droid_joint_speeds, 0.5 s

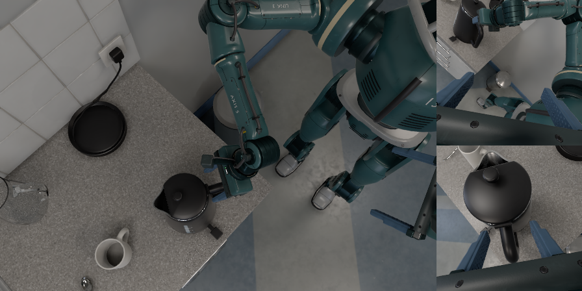R joints -67 146 66 103 77 -80 -80, 538 -187 208, 43 -25 -87, -50 -86 0, 66. L joints 85 41 -34 113 -63 90 29, 348 81 447, 4 -75 -66, -82 -40 41, 110. Torso joints 492. Camera 660 -49 1114, -21 -21 -95, -69 72 0

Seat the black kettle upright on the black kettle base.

[0.02, 0.00, 0.01, -0.01, 0.02, -0.01, -0.01, 0.40, 0.03, -0.01, -0.01, -0.02, 0.01, 0.01, 0.00, 0.00, -0.045]
